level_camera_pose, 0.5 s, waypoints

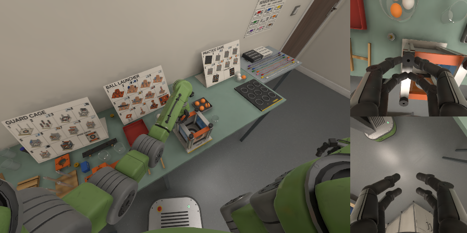R 599 540 166, 0 100 0, 31 0 95, 32, tips 18 -24 146, 18 24 147, -18 24 147, -18 -24 147. L 30 676 458, 0 100 0, 82 0 57, 21, tips 19 17 146, 18 -20 147, -18 -7 143, -18 5 143. Base. Camera 847, 0 81 58, 100 0 0
R650635291500600500531500595032t500500500i500500500m500500500r500500500 L508669365500600500582500557021t500500500i500500500m500500500r500500500 B500500500

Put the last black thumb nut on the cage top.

R650635291500600500531500595033 L509669367500600500541500591029t500504500i500495500m500496500r500505500
